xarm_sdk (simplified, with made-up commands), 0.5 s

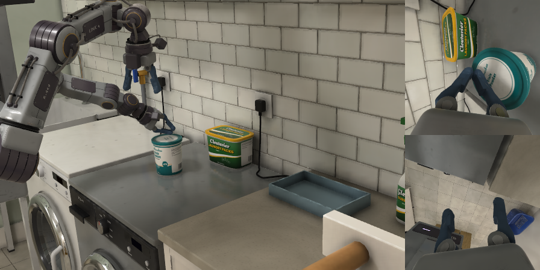R 413 -94 404, 3 10 -99, 59 -81 -7, 72. L 665 237 159, 76 -22 -61, -59 17 -79, 0. Base. Camera -148 -1273 678, 50 81 -30, 84 -55 -6
right.set_servo_cartesian([413.2, -94.2, 404.1, -176.2, -4.8, 35.9])
right.set_gripper_position(850)
left.set_servo_cartesian([664.5, 236.6, 158.8, -127.8, 0.0, -106.1])
left.set_gripper_position(0)
base.move(0.0, 0.0, 0.0)

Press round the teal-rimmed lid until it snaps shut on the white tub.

right.set_servo_cartesian([413.0, -94.1, 403.9, -176.1, -4.8, 35.9])
left.set_servo_cartesian([670.6, 234.7, 139.1, -127.7, 0.1, -106.0])
base.move(-0.2, 0.0, 0.0)
